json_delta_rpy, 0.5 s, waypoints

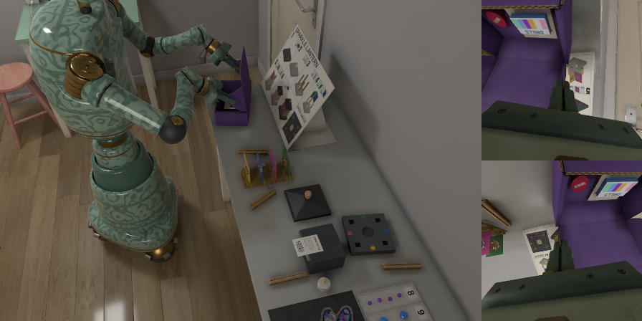R 529 -53 919, 78 5 -62, -8 100 -2, 2. L 571 163 922, 72 -33 -61, 43 90 2, 2. Base. Camera 484 -1363 1986, 3 68 -73, 99 -9 -4

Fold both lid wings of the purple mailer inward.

{"right": {"position": {"x": -10.1, "y": 15.4, "z": -10.7}, "rotation": {"roll": 3.5, "pitch": -10.1, "yaw": -18.7}, "grip": 0.00}, "left": {"position": {"x": -14.4, "y": -9.5, "z": -12.8}, "rotation": {"roll": -6.5, "pitch": -7.9, "yaw": 18.7}, "grip": 0.00}}
